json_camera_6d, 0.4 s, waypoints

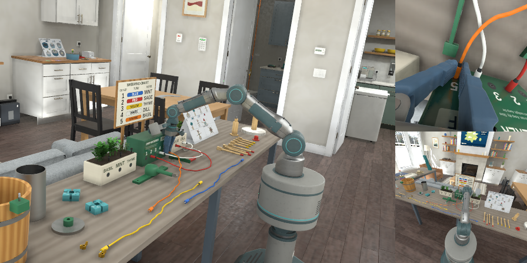R -187 117 2218, -21 94 26, -41 16 -90, 10. Base. Camera 743, 11 -96 -25
{"arm": {"position": [-0.187, 0.117, 2.218], "rotation": [0.887, 0.295, -0.356, -0.413, 0.160, -0.896], "gripper": 0.010}, "base": [0.000, 0.000, 0.000]}

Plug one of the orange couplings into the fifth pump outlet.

{"arm": {"position": [-0.185, 0.118, 2.218], "rotation": [0.887, 0.294, -0.356, -0.413, 0.161, -0.896], "gripper": 0.024}, "base": [0.000, 0.000, 0.000]}
